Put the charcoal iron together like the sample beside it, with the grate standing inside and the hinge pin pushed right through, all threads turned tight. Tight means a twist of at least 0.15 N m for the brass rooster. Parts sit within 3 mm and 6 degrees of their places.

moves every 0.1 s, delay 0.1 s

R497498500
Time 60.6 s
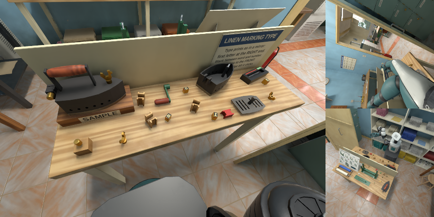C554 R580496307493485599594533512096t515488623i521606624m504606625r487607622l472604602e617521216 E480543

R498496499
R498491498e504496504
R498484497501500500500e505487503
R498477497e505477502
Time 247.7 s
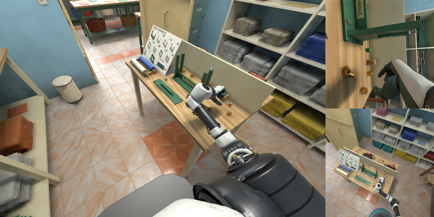C548 R590630382568571481541484590017t515524624i516569625m507544574r490540566l478539560e572616294 E471547

R516512499493515505500
R514512497493514505500
R514513494494512504500
R514515491495508503500
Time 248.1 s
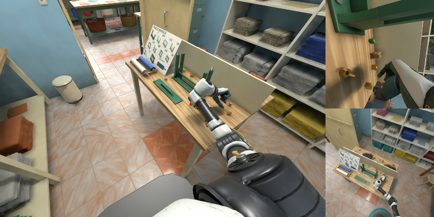C548 R596636381558572461559496581017t515524624i516569625m507544574r490540566l478539560e568613301 E471547

R513514489498505502500
R511512490
R506506494500500500500
R501501497
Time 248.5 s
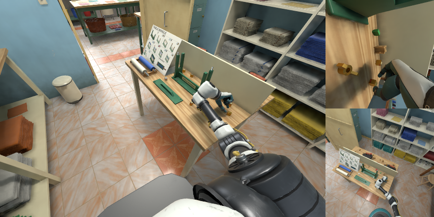C548 R601642377553572456564500577017t515524624i516569625m507544574r490540566l478539560e570613301 E471547

hold
hold
hold
R504502498
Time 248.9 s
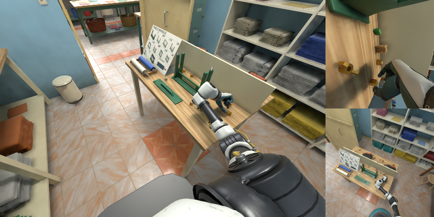C548 R601642377553572456564500577017t515524624i516569625m507544574r490540566l478539560e571613300 E471547

R508506496
R509507495501499499500
R508507494
R506507494
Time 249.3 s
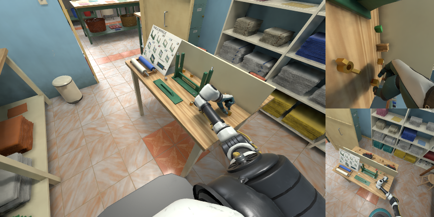C548 R604645376554572456563500578017t515524624i516569625m507544574r490540566l478539560e573613299 E471547

R505506494
hold
hold
hold
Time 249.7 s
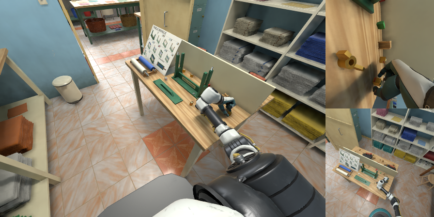C548 R606648374554572457563499578017t515524624i516569625m507544574r490540566l478539560e575613296 E471547

Rt500504500i500496500
hold
Rt500504500
Rt500504500i500496500
Ri500496500
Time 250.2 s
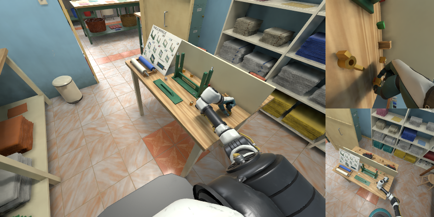C548 R606648374554572457563499578011t515528624i516565625m507544574r490540566l478539560e575613296 E471547

Rt500503500i500496500
Rt500503500i500496500
Rt500503500i500496500
Rt500501500i500497500
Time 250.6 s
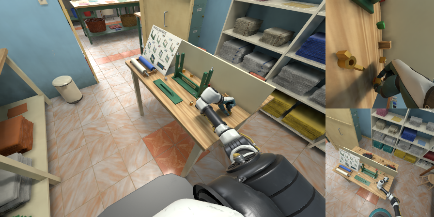C548 R606648374554572457563499578005t515532624i516560626m507544574r490540566l478539560e575613296 E471547

Rt500503499i501496499
Rt500508498i501492497m500500497r500500497l501500498
Rt501512497i502489496
R500493499m500500497r500500497l501501497
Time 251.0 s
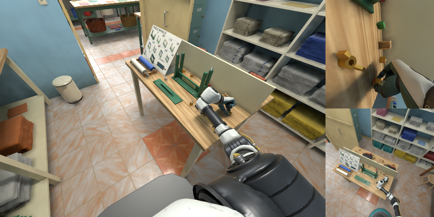C548 R606648374554572457563499578004t515532624i516559625m507544572r490540564l479539558e575613296 E471547

R500484499t501513496i502489496m500500497r500500497
R497478498502501500500t501512496m500500497r500500497l501500498
R492477497505503501500m500500497r500500497l500500498
R486481494509505502500m500500497r500500497l500500498
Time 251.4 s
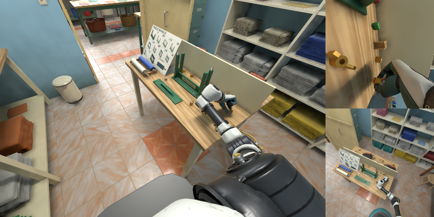C548 R605642374554573457564498577003t515533624i516559625m507544569r490540561l479540556e577612296 E471547

R481485492513507502500
R478490491515508503500m500500497r500501497l500501498
R478493490516509503500
R480494490517509504500m500500497l500501498
